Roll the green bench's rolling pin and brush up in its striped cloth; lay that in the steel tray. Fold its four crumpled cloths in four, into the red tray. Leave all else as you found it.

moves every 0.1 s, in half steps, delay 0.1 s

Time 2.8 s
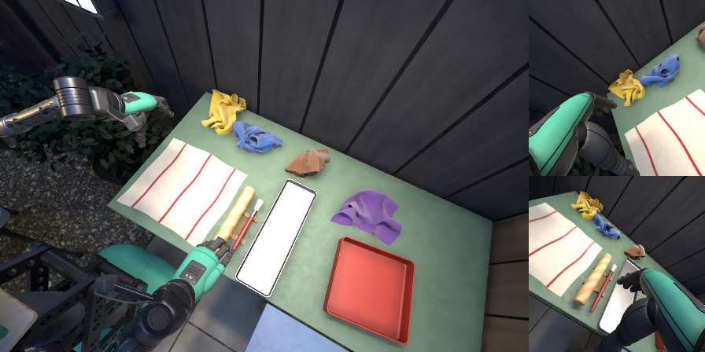C564 R472646263500600501545499590096t515488623i521606624m504606625r487607622l472604602e442536187 L433636352500600500456500410096t515512623i521394624m504394625r487393622l472396602e342619327

hold
E491499
E467498
E433496
E399494
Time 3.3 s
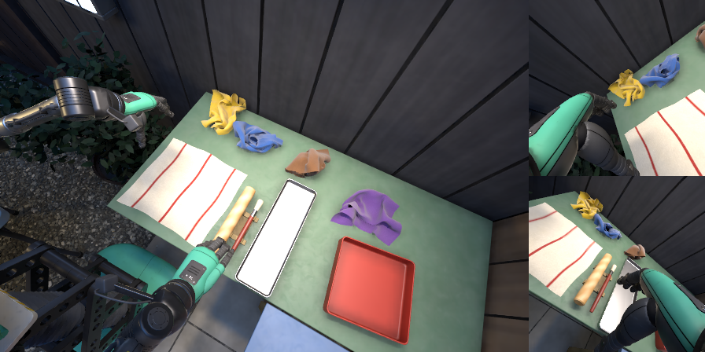C564 R472646263500600501545499590096t515488623i521606624m504606625r487607622l472604602e442536187 L433636352500600500456500410096t515512623i521394624m504394625r487393622l472396602e342619327

E374493
E363492
E367493
E387494
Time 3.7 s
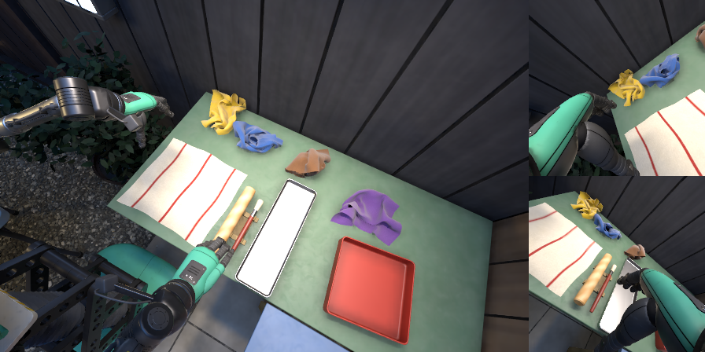C564 R472646263500600501545499590096t515488623i521606624m504606625r487607622l472604602e442536187 L433636352500600500456500410096t515512623i521394624m504394625r487393622l472396602e342619327

E421496
hold
hold
hold
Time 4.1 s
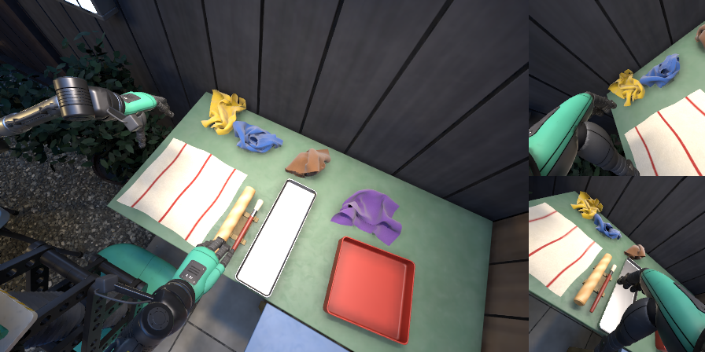C564 R472646263500600501545499590096t515488623i521606624m504606625r487607622l472604602e442536187 L433636352500600500456500410096t515512623i521394624m504394625r487393622l472396602e342619327

hold
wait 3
B500497500
B500489500
B500478500
